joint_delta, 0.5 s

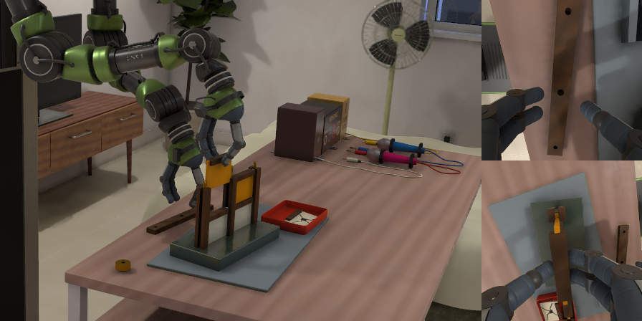R joints -15 21 84 -13 -69 -159, 638 -89 227, -3 1 -100, -100 8 3, 11, tips 0 -15 144, 12 13 146, -12 14 146. L joints -27 -4 87 -19 -47 -148, 463 54 56, 0 -1 -100, 100 -8 0, 39, tips 0 29 145, 12 -28 147, -12 -28 147. Torso joints 843. Base. Camera 1440 -1504 700, -45 85 -28, 87 48 6

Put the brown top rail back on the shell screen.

R500495468497536509489t500512496i500488495m500489495 L499505471491522513499t500499500i500500500m500500500 B500500500
